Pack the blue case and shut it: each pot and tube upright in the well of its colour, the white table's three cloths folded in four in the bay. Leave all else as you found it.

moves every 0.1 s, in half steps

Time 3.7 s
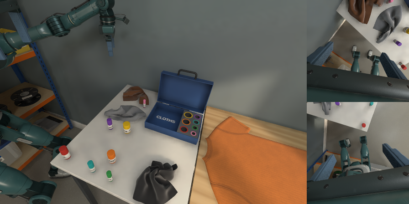C540 R416537344499600500515500401110e388517286 L452575442500600500515500401110e386550456

B488461532
B487460532
B487459533
B487459533
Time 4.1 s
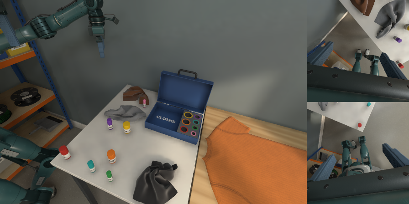C540 R415537336500600500524500403110e392517276 L441575437500600500525500403110e374550445

B488460532
B488461532
B487461532
B487462531
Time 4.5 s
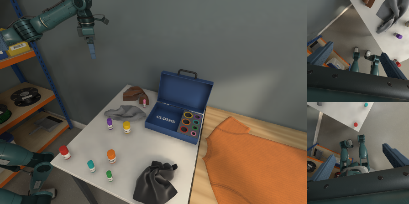C540 R415537329499600500534500406110e398517266 L431575432500600500534500406110e364550432

B488463530
B489464529
B489466528
B490468526
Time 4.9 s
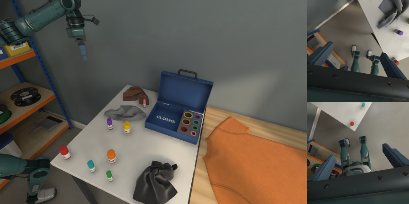C540 R415537322499600500541500409110e404517258 L423575426500600500541500409110e355550420

B490470524
B491472522
B492475521
B492477519
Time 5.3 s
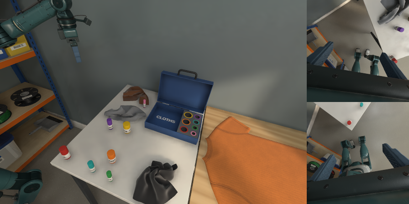C540 R416537316499600500548500412110e409517251 L416575420500600500548500412110e349550410

B493480517
B494482514
B495485512
B496488509
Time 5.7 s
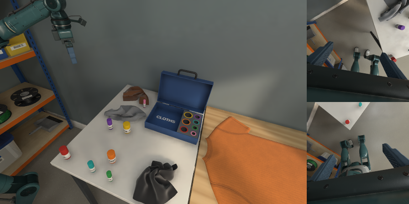C540 R417537313499600500551500414110e413517247 L412575417500600500551500414110e346550404

B497492507
B498495504
hold
B501498502
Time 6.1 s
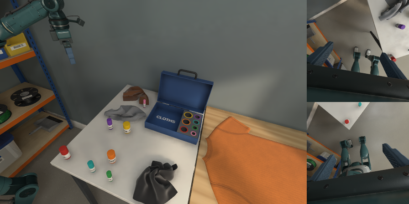C540 R417537312500600500552500415110e414517246 L411575416500600500552500415110e344550401

B501496504
B502492506
B503489508
B504486510
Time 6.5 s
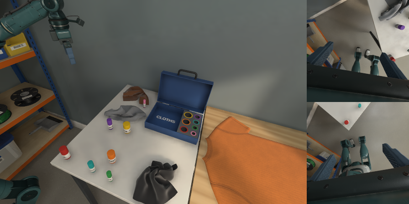C540 R419537311500600500554500416110e417517246 L412575415500600500554500416110e345550400

B505483513
B506479515
B507477517
B508474519
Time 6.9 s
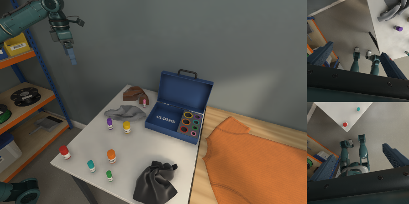C540 R425537310500600500558500418110e425517245 L413575413500600500558500418110e347550395

B508472521
B509470522
B510468524
B511466526
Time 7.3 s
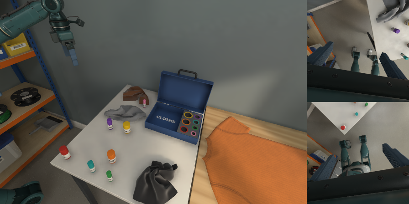C540 R434537309500600500563500422110e438517243 L414575411500600500563500423110e350550388

B511464527
B511463527
B511462528
B512461529
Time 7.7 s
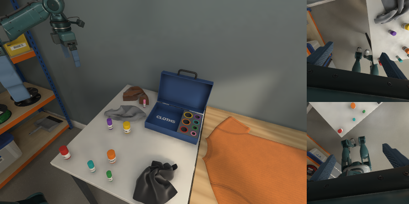C540 R445537307500600500569500428110e454517243 L417575408500600500570500428110e354550380

B512461529
B512460530
B512461529
B512461529
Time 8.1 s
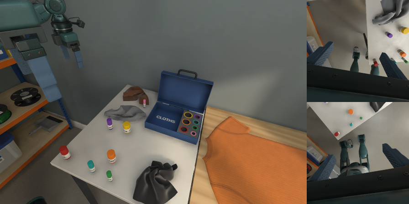C540 R456537307500600500575500434110e471517244 L419575405500600500576500435110e359550372

B512462528
B512463528
B511464527
B510465526
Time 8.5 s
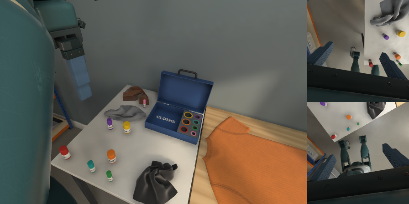C540 R467537308500600500581500441110e487517246 L422575402500600500581500441110e365550364

B510467525
B510469523
B509472521
B508474519
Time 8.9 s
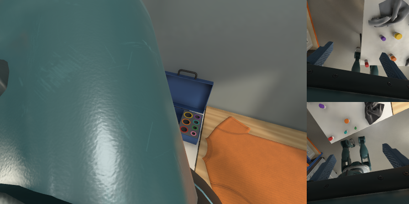C540 R475537310500600500584500446110e501517249 L425575401500600500584500446110e371550358

B507476518
B506479516
B505482514
B504485511
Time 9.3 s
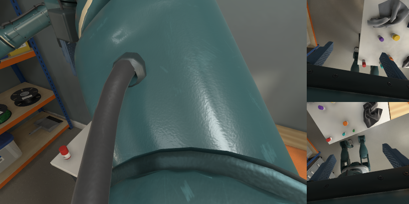C540 R481537311500600500587500450110e510517252 L426575399500600500587500451110e374550355

B503488509
B503491506
B502494504
hold
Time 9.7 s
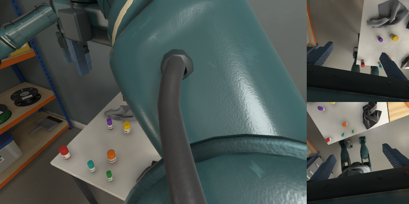C540 R484537311500600500588500452110e514517253 L427575399500600500588500452110e376550353

B504496503
B510490508
B518481514
B525475518
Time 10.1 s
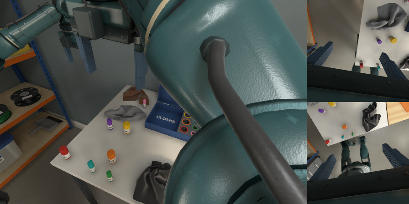C540 R489537316500600500589500454110e519517257 L429575402500600500589500455110e379550354

B529470521
B531469523
B531469524
B530470522
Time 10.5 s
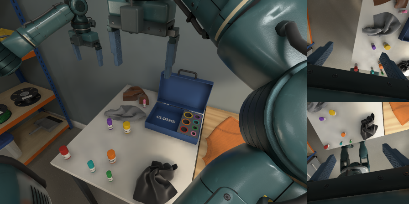C540 R501537327500600499592500461110e535517270 L437575408500600500592500461110e389550357

B525474519
B520480515
B512488510
B505495504
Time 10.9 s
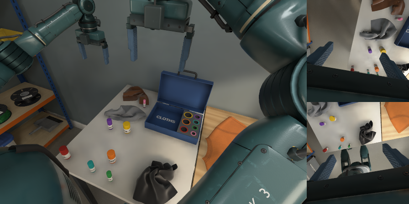C540 R509537334500600499593500464110e546517280 L441575413500600500594500465110e396550360

hold
L499498498
hold
hold
hold
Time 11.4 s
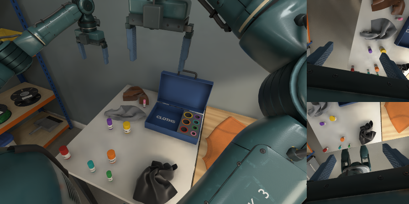C540 R508537333500600499593500464110e546517280 L440575412500600500594500465110e396550360

R498500501
R494504502500502503500
R488508505501506507500
R484512508502510509500
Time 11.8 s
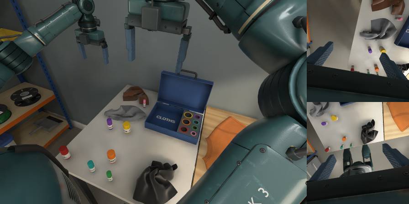C540 R506538334497600500592503461110e546518280 L440575412500600500594500465110e396550360

R478516511502514512500
R471520512500518516500
R465522514499522521500
R459524516499524524500e508510504
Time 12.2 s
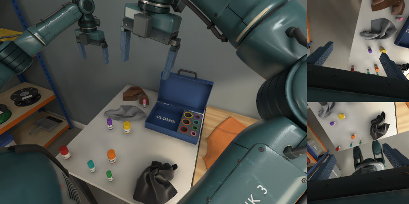C540 R500543337484599502585514449110e548520281 L440575412500600500594500465110e396550360

R453526516496528527500e508510504
R445526515493534529500e509514505
R442524515490538535500e511518507
R438522516487540537500
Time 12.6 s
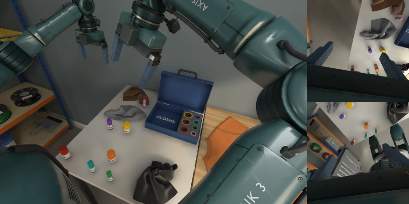C540 R488548340463593503564528428110e549522282 L440575413500600500594500465110e396550360

R433520514481544539500
R431516514475548545500
R431512514469552547500
R433506514462556548500
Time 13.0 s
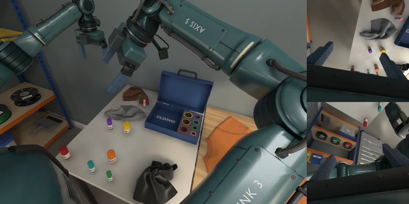C540 R473551343436577504523524406110e552528285 L440575412500600500594500465110e396550360

R435500515453558550500
R439498517445558553500
R445494522440558556500
R454492526432560556500
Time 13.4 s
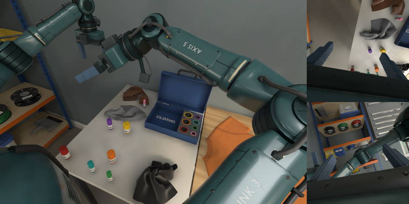C540 R460551348414550510478482404110e555534286 L440575412500600500594500465110e396550360

R463492531425560557500
R474496535419558559500
R486502540415558560500e517536504
R496508545411556561500e517538504
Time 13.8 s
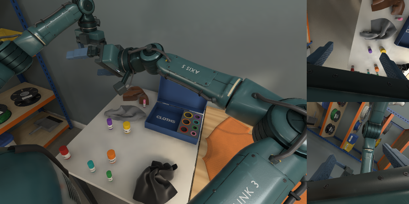C540 R455550356407521529466421449110e558540287 L440575412500600500594500465110e396550360

R508516548408554561500e514534501
R520530549406554562500e513534500
R528542549406554565500e513534500
R537556547406556565500e511536501
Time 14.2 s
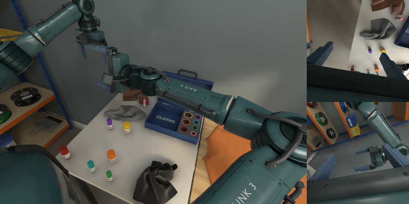C540 R460558366417508556506403523110e561547287 L440575412500600500594500465110e396550360

R546570545408558564500e511538501
R553576542413560564500e510538502
R555582538419562562500e504534507
R555586535428562554500e496528514
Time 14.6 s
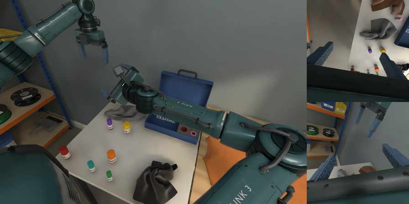C540 R471575375443519580563448557110e563556288 L440575412500600500594500465110e396550360

R554584531438562544500e493532519
R550580529446560535500e488536526
R545576525452556524500e482536531
R536570522456550516500e471530537
